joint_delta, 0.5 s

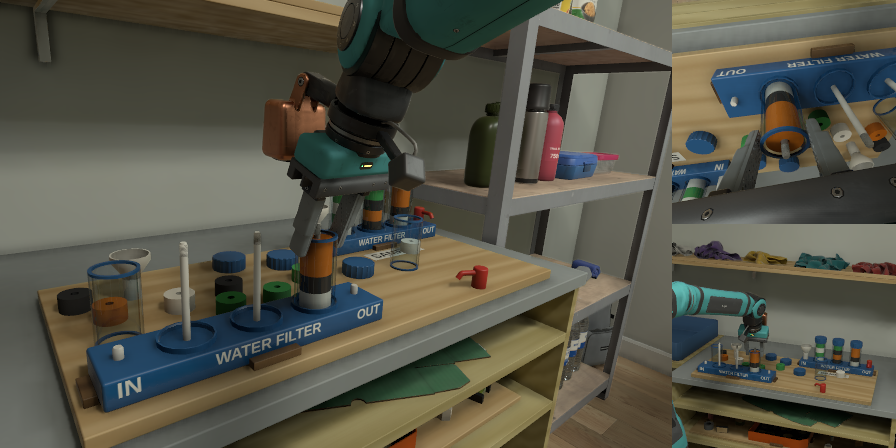R joints 21 -20 123 10 58 -27, 501 -134 126, 37 2 -93, -4 100 1, 47. Camera 144 185 267, 70 -67 -25, -68 -73 5

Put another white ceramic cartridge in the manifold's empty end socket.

R501498480498523503512
